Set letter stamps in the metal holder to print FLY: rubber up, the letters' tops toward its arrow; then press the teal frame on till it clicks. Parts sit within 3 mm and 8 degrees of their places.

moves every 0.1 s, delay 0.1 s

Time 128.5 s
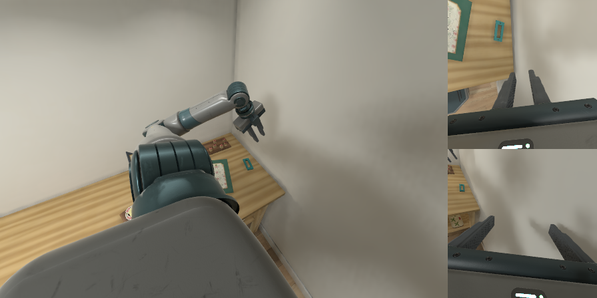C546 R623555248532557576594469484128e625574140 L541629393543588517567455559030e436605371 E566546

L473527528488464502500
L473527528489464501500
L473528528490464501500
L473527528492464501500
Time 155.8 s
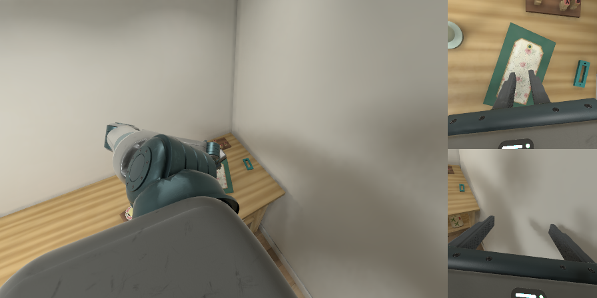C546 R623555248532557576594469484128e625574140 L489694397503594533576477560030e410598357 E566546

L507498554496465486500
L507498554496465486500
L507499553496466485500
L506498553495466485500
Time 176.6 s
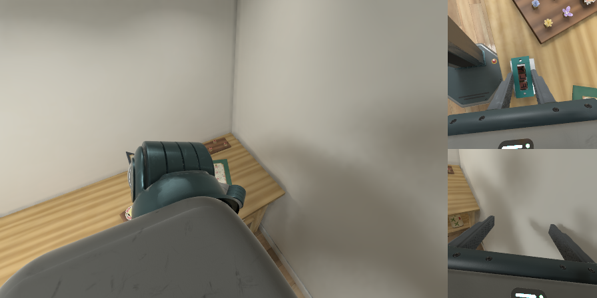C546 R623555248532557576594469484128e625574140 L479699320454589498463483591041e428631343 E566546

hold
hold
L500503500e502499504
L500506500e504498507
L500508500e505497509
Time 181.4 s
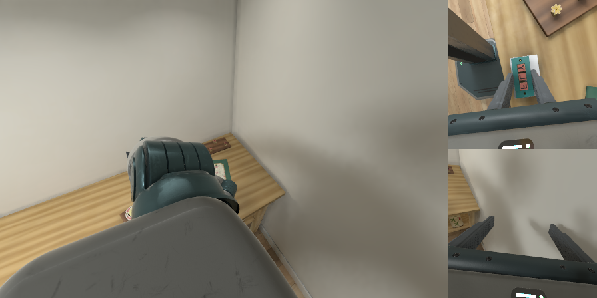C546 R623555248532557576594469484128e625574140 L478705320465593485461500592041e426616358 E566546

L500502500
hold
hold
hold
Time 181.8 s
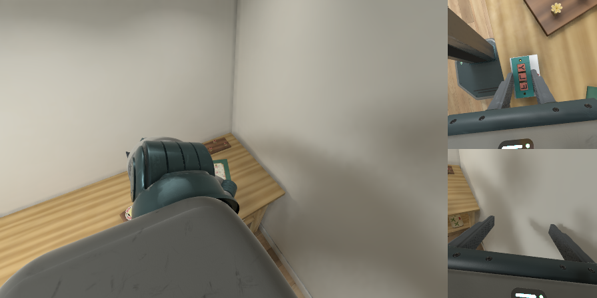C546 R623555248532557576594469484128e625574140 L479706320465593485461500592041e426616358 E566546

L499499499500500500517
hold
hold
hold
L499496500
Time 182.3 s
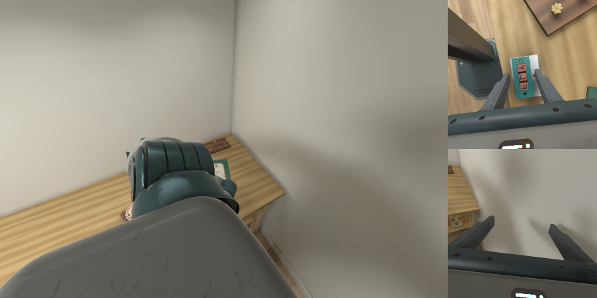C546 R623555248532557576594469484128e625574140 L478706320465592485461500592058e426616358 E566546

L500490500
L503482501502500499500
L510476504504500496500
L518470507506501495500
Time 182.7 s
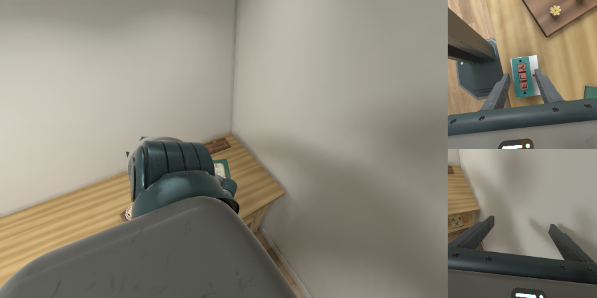C546 R623555248532557576594469484128e625574140 L479703321465593486461500592058e426615359 E566546

L525465511506501494500
L528463512503501496500
L528465512499500499500
L524470510496499502500e527494520
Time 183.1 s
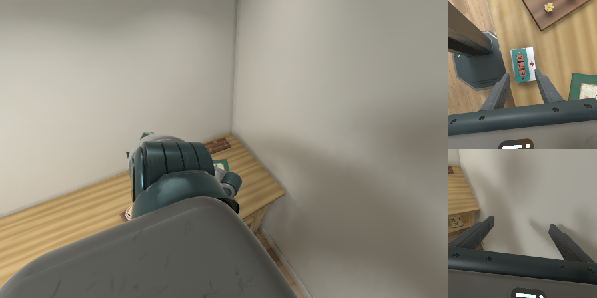C546 R623555248532557576594469484128e625574140 L487692324471595492462496592058e429612363 E566546

L519477508495499503500e526493520
L511484505e519494514
L506492502498500501500e510499506
L501496500499500501500e505500502
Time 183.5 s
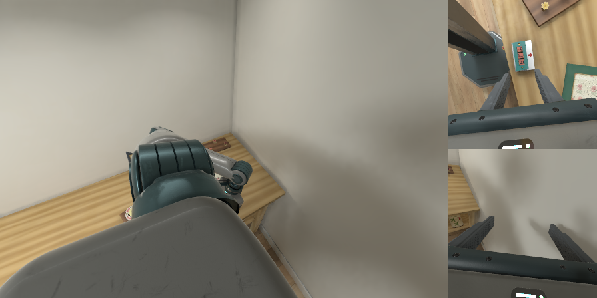C546 R623555248532557576594469484128e625574140 L494683327469594487461500592058e437610368 E566546

hold
hold
hold
hold
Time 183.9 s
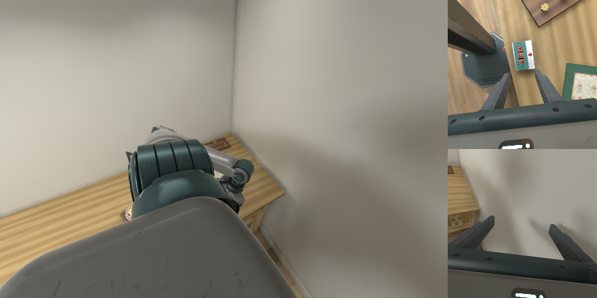C546 R623555248532557576594469484128e625574140 L495682327468594486461500592058e438610369 E566546

hold
hold
hold
hold
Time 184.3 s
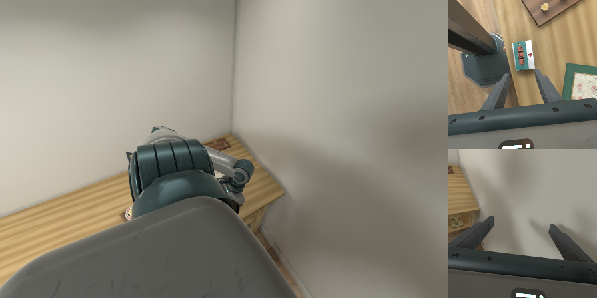C546 R623555248532557576594469484128e625574140 L495682327468594486461500592058e438610369 E566546

hold
hold
hold
hold
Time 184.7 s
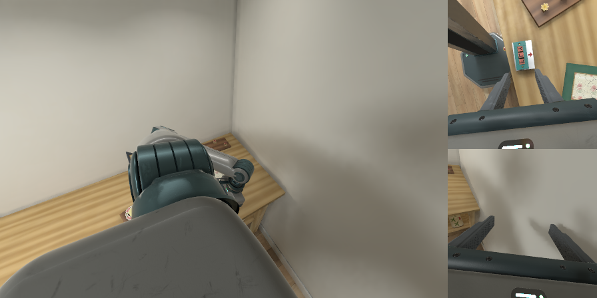C546 R623555248532557576594469484128e625574140 L495682327468594486461500592058e438610369 E566546

hold
hold
hold
hold
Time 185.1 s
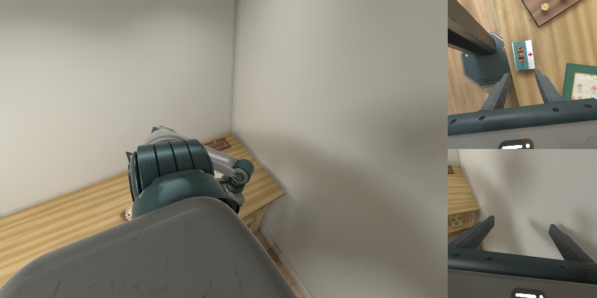C546 R623555248532557576594469484128e625574140 L495682327468594486461500592058e438610369 E566546

done
